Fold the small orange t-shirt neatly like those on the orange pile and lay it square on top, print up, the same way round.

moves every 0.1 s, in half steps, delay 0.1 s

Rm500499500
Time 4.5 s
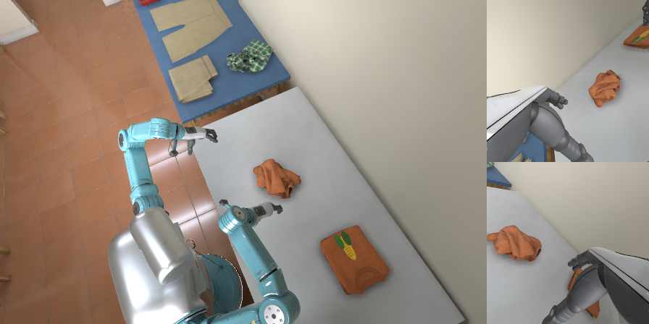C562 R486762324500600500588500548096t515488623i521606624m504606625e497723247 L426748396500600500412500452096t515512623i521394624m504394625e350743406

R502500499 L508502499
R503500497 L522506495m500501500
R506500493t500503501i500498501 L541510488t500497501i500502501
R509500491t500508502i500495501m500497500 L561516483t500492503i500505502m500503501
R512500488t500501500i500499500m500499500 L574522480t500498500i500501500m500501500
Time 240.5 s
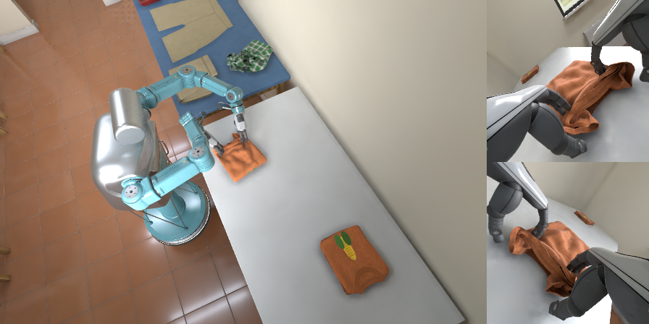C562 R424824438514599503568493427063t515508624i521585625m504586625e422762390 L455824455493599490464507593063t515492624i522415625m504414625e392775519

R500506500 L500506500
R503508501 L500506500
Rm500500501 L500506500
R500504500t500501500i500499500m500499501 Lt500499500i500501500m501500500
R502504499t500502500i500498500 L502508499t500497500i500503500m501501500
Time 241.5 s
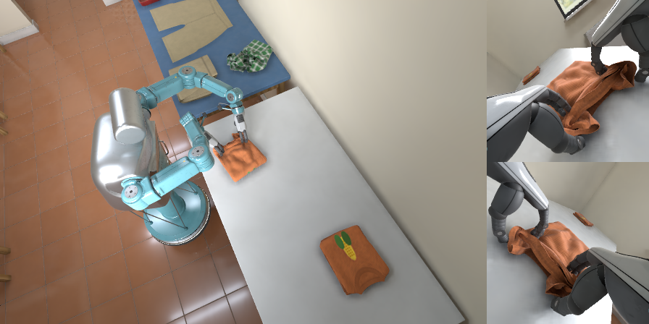C562 R425825437515599501568490427049t516517624i521579625m504582625e422762390 L456825454494599488464510593049t515484624i521421625m504418624e391776519

R505506498t501517497i499488498m500493499 L502506495t500500501i500502500m500504501
R505504498499502498500t502531492i499479496m500489499 L502506495497500499500t500499500i500501500m500501501
R506504495499502498500t503536488i499476494m500486498 L502506495t501484497i500510499m500503500
R503506497t502523491i500482495m500487498 L500506496498500501500t502469492i499520496m500508499
R504506498497500499500t500508498i500490498m500490499 L502506495498500501500t503463487i499525493m500512498
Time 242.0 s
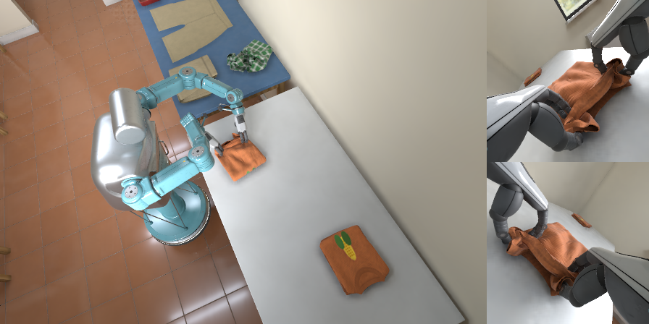C562 R426825435518598499567487427006t517545618i520561622m504570623e422762390 L456825453495599485464512593034t516476623i521428625m504424624e392777519

R504504498t499500501i500494499m500495500 L502506495498500501500t503472489i499520494m500512498
R504504498499500498500t499498502i500496500m500497501 L501506497497500499500t502484494i500514496m500512498
R505506496499500498500t499496502i500498500 L503506497497500499500t501490497i500511497m500507499
R505506496t499496503i500499501m500499502 L503506497i500512497m500506500
R506506495497500499500t499495502i500501501 L505506496498500501500t500494499i499509498m500503501
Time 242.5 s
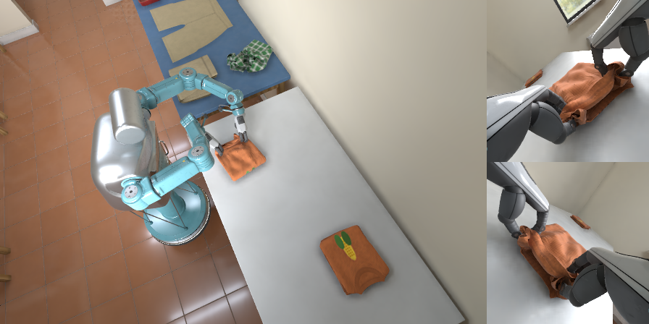C562 R426825435519598497567485427006t517540621i521559623m504564623e422762390 L456825451496598482465515592003t517456619i521440623m504437622e392778519

R506506495t500502500i500498500m500499501 L505506496497500499500t500495499m500503501
R506506495499502498500t500505499i500497500m500499501 L503506497497500499500t500496499i499507498
R506506495499502498500t501513496i500492498m500497501 L502506495t500491497i500510497m500503500
R506506495t501517493i500490496m500496499 L504506494498498501500t500492498i500509497
R508506494t503527487i499483492m500493498 L504506494t502482492i499516494m500506498
